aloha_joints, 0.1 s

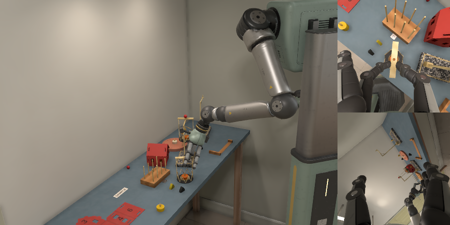R joints -35 45 -27 124 -9 1 -134, 313 -65 268, 56 75 -34, -61 10 -79, 126, tips 0 -75 145, 23 74 147, 0 74 147, -23 74 147. L joints -42 -7 29 117 16 -59 130, 161 505 128, 9 45 -89, 98 -19 0, 7, tips 0 13 144, 23 -95 136, 0 -12 146, -23 -96 135. Torso joints 930. Base. Camera -1167 870 871, 91 -20 -35, -23 -97 -5
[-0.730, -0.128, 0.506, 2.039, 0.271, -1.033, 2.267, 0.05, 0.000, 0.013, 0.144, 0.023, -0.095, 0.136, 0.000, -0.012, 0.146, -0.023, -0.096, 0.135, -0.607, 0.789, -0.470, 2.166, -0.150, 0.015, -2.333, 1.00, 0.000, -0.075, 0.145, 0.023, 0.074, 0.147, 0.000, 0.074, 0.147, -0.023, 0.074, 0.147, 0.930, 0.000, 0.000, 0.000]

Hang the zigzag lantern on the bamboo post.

[-0.737, -0.126, 0.505, 2.054, 0.270, -1.043, 2.271, 0.00, 0.000, -0.013, 0.128, 0.023, -0.088, 0.140, 0.000, 0.027, 0.119, -0.023, -0.090, 0.139, -0.607, 0.789, -0.470, 2.166, -0.150, 0.014, -2.332, 1.00, 0.000, -0.075, 0.145, 0.023, 0.074, 0.147, 0.000, 0.074, 0.147, -0.023, 0.074, 0.147, 0.929, 0.000, 0.000, 0.000]
